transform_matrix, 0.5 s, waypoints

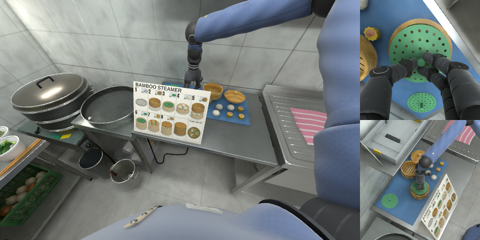R 814 -125 115, 0 0 -100, -43 90 0, 0, tips 0 -13 176, 15 12 179, -15 5 175. Base. Camera 136 -10 619, 66 -3 -75, -5 -100 0
matrix: -0.901 -0.435 -0.002 0.814 -0.435 0.901 0.000 -0.125 0.002 0.001 -1.000 0.115; gripper: 0.000; thumb: 0.000 -0.013 0.176; index: 0.015 0.012 0.179; middle: -0.015 0.005 0.175
base: 0.000 0.000 0.000

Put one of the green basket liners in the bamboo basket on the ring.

matrix: -0.900 -0.435 -0.028 0.814 -0.435 0.900 0.028 -0.126 0.013 0.037 -0.999 0.101; thumb: 0.000 -0.006 0.174; index: 0.015 0.003 0.176; middle: -0.015 0.005 0.176
base: 0.000 0.000 -0.001
